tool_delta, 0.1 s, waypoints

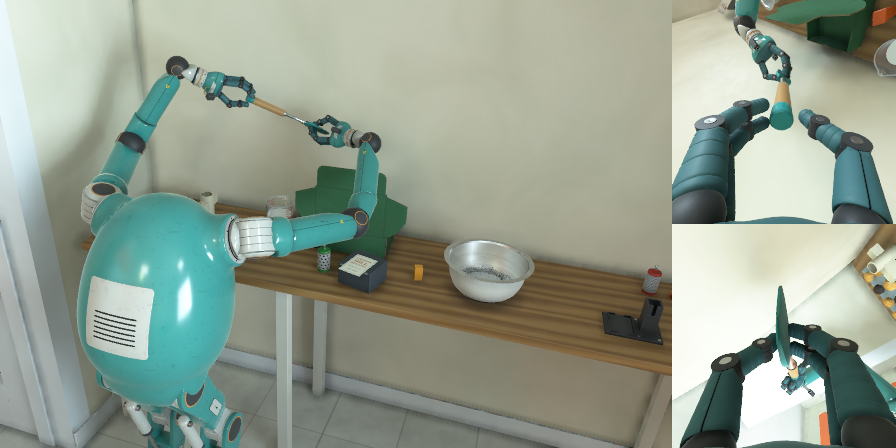R -49 612 1942, -76 0 65, -39 79 -46, 4, tips 0 -10 145, 12 10 146, -12 11 146. L -271 510 1904, 89 43 17, -46 81 36, 32, tips 0 25 146, 12 -24 147, -12 -24 147. Base. Camera 1027, 2 45 89, 100 -3 0

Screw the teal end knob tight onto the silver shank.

R499499500500500500496t500531480i500478489m500468480 L500499499500500489501t500500500i500500500m500500500 B500500500
